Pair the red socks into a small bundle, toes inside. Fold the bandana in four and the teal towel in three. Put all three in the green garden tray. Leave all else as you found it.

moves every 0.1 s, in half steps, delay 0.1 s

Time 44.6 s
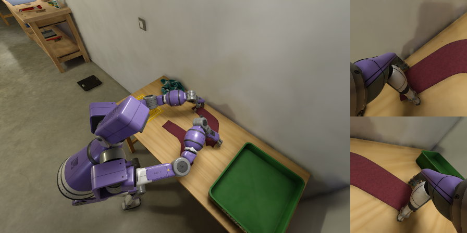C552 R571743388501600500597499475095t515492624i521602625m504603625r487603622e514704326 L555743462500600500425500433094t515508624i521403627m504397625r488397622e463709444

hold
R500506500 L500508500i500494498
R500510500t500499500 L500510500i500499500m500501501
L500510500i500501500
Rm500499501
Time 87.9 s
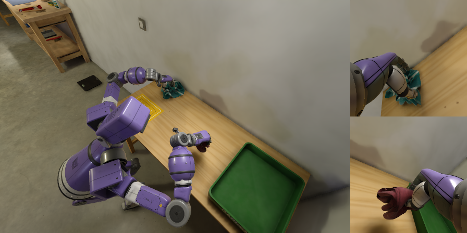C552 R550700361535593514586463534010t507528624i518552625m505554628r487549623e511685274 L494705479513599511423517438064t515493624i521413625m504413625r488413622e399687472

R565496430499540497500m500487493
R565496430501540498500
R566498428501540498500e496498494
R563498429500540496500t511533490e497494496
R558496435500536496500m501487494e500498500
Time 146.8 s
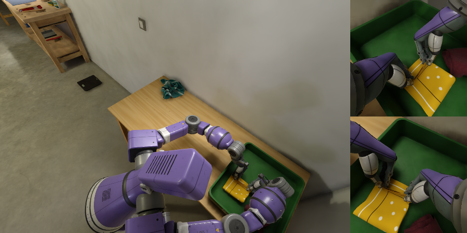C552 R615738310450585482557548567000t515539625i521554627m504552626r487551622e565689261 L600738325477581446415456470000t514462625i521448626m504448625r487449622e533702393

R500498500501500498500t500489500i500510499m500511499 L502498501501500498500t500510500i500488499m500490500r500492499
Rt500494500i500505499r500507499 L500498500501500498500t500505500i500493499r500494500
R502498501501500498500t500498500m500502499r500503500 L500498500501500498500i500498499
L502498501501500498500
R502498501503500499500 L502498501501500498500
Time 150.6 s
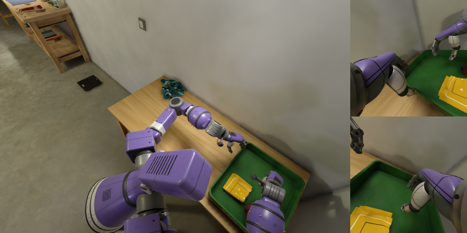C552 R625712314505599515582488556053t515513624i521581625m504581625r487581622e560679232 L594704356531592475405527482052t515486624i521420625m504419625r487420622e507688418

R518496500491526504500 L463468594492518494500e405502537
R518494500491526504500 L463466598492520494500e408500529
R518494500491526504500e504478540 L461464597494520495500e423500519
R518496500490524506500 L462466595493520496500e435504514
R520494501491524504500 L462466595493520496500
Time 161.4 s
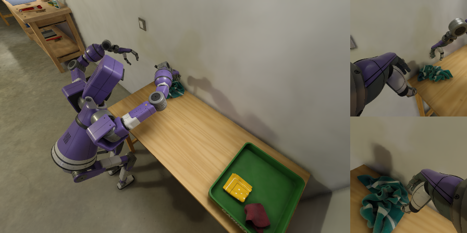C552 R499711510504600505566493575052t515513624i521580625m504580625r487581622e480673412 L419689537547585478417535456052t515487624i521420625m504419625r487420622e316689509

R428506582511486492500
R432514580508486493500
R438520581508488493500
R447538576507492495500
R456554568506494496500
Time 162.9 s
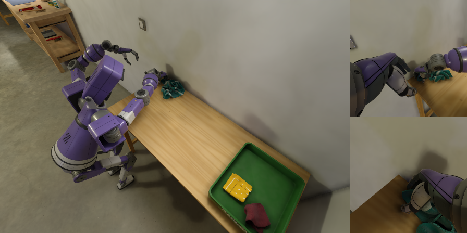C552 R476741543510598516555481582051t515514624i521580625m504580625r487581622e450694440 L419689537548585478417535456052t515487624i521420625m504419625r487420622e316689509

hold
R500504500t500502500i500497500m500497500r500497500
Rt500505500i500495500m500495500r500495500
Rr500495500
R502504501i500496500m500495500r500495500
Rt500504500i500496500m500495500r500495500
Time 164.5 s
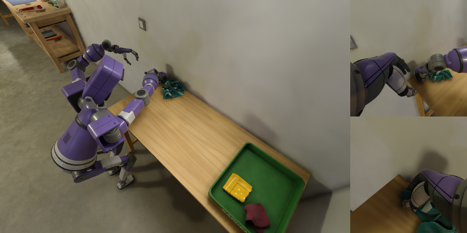C552 R476742543510598516555481582020t515527625i521564625m504561625r487559622e451695440 L419688537548585478417535456052t515487624i521420625m504419625r487420622e316689509

Rt500506500i500496500m500495500r500494500
R502506501t500506500i500496500m500495500r500494500
Rt500506500i500496500m500495500r500494499
Rt500506500i500496500m500494500r500494499
Rt500506499i500496500m500494499
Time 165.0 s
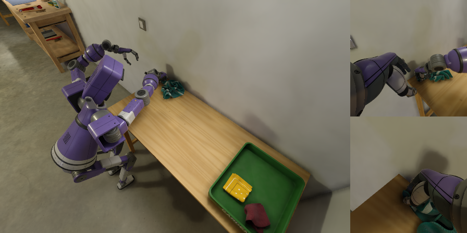C552 R476742543510598516555481582006t515534625i521558625m504554626r487550622e451695440 L419688537548585478417535456052t515487624i521420625m504419625r487420622e316689509

Rt500507499i500495500m500494499r500498500
Rt500507499i500495500
Rt500505500i500494500
Rt500502499i500493499m501498499
Ri500492498
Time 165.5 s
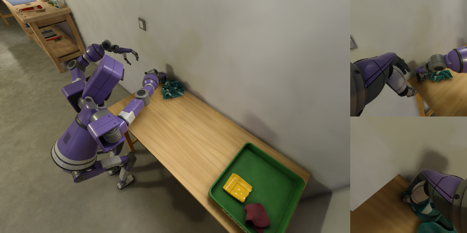C552 R476742543510598516555481582001t515536626i522554627m503550626r487547621e451695440 L419689537548585478417535456052t515487624i521420625m504419625r487420622e316689509

Rt500515495i499491496m501494497
Rt501526491i498487494m501492496
Rt502533487i497484493m501490496
Ri498482492m501490495
hold
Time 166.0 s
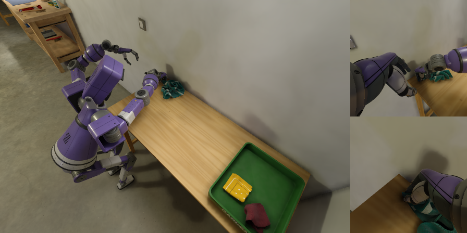C552 R476742543510598516555481582000t515538625i518555626m504549626r487547621e451695440 L419689537548585478417535456052t515487624i521420625m504419625r487420622e316689509

hold
R500462496501498498500
R501418489504496497500
R502394479506492496500
R499394470508490497500e563434451
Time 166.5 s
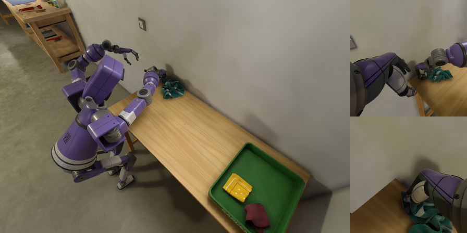C552 R476732541511598518553479582000t515538625i516555626m504549626r487547621e455691438 L419689537548585477417535456052t515487624i521420625m504419625r487420622e316689509

R501398462509488496500
R501398458509486496500
R500398455511484497500
R500398455512484495500
R500402455512486495500e535454444
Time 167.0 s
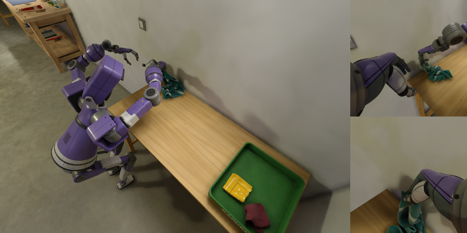C552 R477705531513595528541469586000t515538625i516555626m504549626r487547622e471676424 L419689537548585477417535456052t515487624i521420625m504419625r487420622e316689509

R500404457511486497500e527454447 L501498498498498499500t500502500i500497500m500498500r500497500
R500402455511486497500 L504494497495496497500t500506500i500494500m500494500r500494500
R503400454511486497500 L507490495490494497500
R505400455511486497500 L510482489484492496500
R505402455511488497500 L514476485480488494500
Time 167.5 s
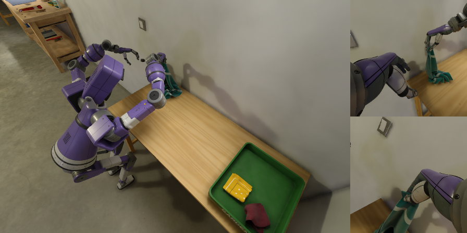C552 R477679520512591539529459586000t515538625i516555626m504549626r487547622e479666410 L420687536550583475419534451062t515492624i521415625m504414625r487414622e316689509

R506402454511488497500e509466457 L518472482477484493500
R506400454510488498500 L519470481473482491500
R508400454510488498500 L520468479471482490500
R508402454510490498500 L520466479472482488500
R508400454510490498500 L520468479473484491500
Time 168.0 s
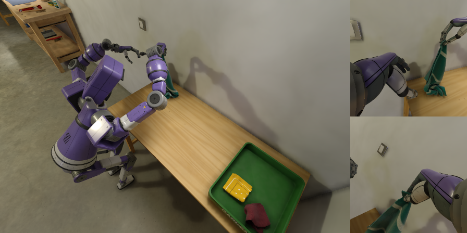C552 R479652509510587549519450584000t515539625i516555626m504550626r487547622e481658400 L425679531560572465430526433064t515492624i521414625m504413625r487414622e317688510

R505404455510488498500 L520468479473484491500
R508402454510488498500 L522468480471482490500
R508402454510490498500 L522468480471482490500
R508400454510490498500 L520470479471482490500
R507404456511490497500 L518470478473482491500
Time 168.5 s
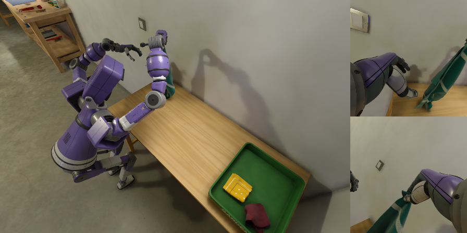C552 R480626497506582558510442581000t515539625i516555626m504550626r487547622e480652395 L431670525572556459444514419064t515492624i521414625m504413625r487414622e320687511

R507404456513490497500e478474511 L520470479473482491500
R506410458510490498500 L519472481473484491500
R505444473 L512480486481490493500
R500480491503498499500
hold
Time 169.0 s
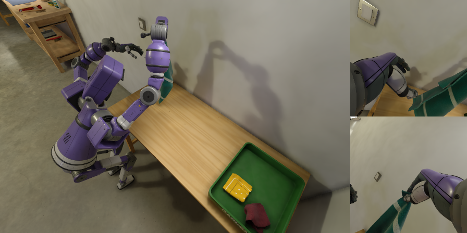C552 R482606488502577564503436577000t516539625i516555626m504550626r487547622e473645396 L436663521581542459455500411064t515492624i521414625m504413625r487414622e323685512

hold
R500500500
hold
hold
hold
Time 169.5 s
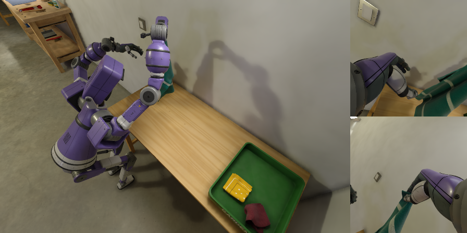C552 R482606488502577564503436577000t516539625i516555626m504550626r487547622e473645396 L436663521581542459455500411064t515492624i521414625m504413625r487414622e323685512

hold
hold
hold
hold
hold
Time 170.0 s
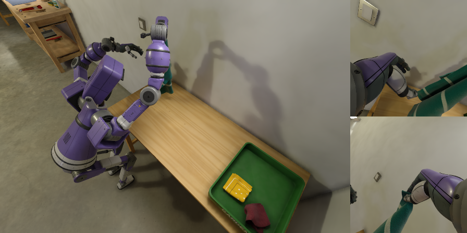C552 R482606488502577564503436577000t516539625i516555626m504550626r487547622e473645396 L436663521581542459455500411064t515492624i521414625m504413625r487414622e323685512

hold
hold
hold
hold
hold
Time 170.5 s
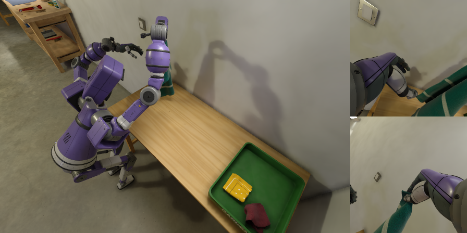C552 R482606488502577564503436577000t516539625i516555626m504550626r487547622e473645396 L436663521581542459455500411064t515492624i521414625m504413625r487414622e323685512

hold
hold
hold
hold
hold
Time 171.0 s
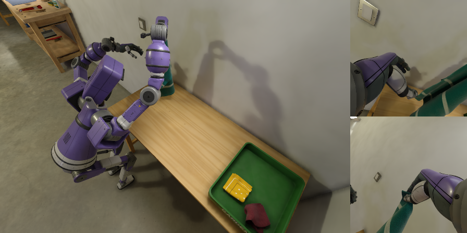C552 R482606488502577564503436577000t516539625i516555626m504550626r487547622e473645396 L436663521581542459455500411064t515492624i521414625m504413625r487414622e323685512

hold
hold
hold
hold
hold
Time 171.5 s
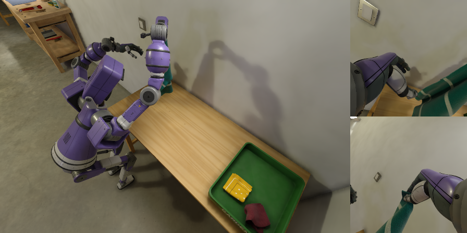C552 R482606488502577564503436577000t516539625i516555626m504550626r487547622e473645396 L436663521581542459455500411064t515492624i521414625m504413625r487414622e323685512

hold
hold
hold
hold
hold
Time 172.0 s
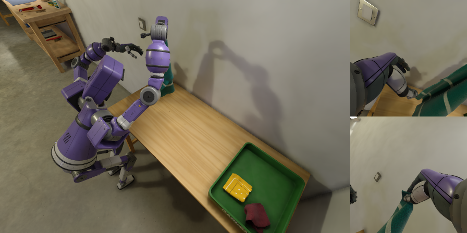C552 R482606488502577564503436577000t516539625i516555626m504550626r487547622e473645396 L436663521581542459455500411064t515492624i521414625m504413625r487414622e323685512

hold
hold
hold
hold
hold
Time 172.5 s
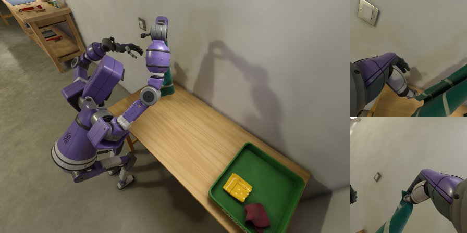C552 R482606488502577564503436577000t516539625i516555626m504550626r487547622e473645396 L436663521581542459455500411064t515492624i521414625m504413625r487414622e323685512

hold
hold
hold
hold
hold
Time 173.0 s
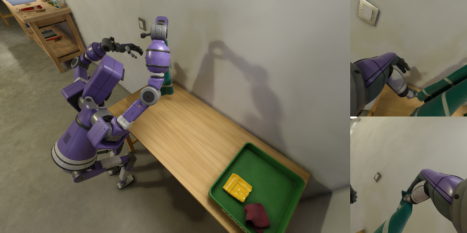C552 R482606488502577564503436577000t516539625i516555626m504550626r487547622e473645396 L436663521581542459455500411064t515492624i521414625m504413625r487414622e323685512

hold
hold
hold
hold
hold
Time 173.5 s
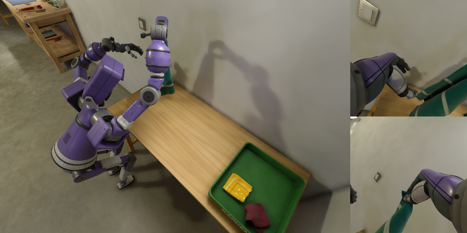C552 R482606488502577564503436577000t516539625i516555626m504550626r487547622e473645396 L436663521581542459455500411064t515492624i521414625m504413625r487414622e323685512

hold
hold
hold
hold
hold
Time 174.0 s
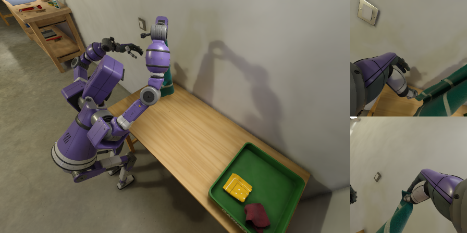C552 R482606488502577564503436577000t516539625i516555626m504550626r487547622e473645396 L436663521581542459455500411064t515492624i521414625m504413625r487414622e323685512

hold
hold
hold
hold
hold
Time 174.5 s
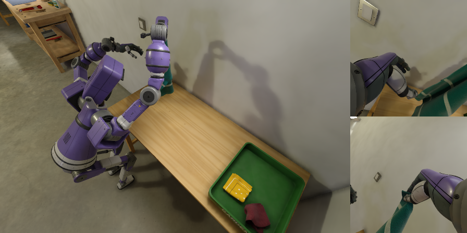C552 R482606488502577564503436577000t516539625i516555626m504550626r487547622e473645396 L436663521581542459455500411064t515492624i521414625m504413625r487414622e323685512

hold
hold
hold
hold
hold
